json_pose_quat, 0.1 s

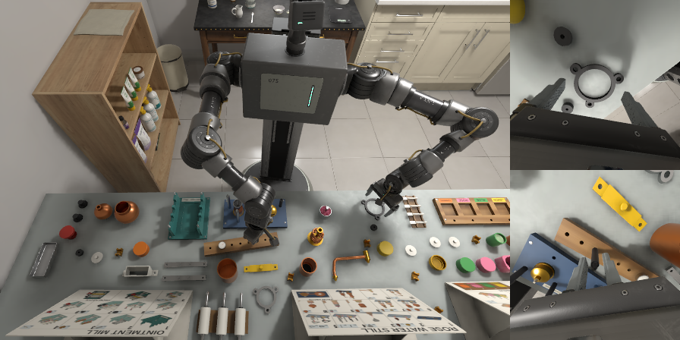R 562 -66 80, 0 0 -100, 87 -49 0, 28. L 344 433 45, 0 0 -100, -80 -60 0, 104. Base. Camera 911 -43 1090, -54 -6 -84, -12 99 1
{"right": {"position": [0.562, -0.066, 0.080], "rotation": [0.000, -0.864, -0.504, 0.000], "gripper": 0.028}, "left": {"position": [0.344, 0.433, 0.045], "rotation": [0.001, -0.895, 0.446, 0.001], "gripper": 0.104}, "base": [0.000, 0.000, 0.000]}

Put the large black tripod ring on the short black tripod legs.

{"right": {"gripper": 0.000}, "left": {"position": [0.344, 0.433, 0.044]}}
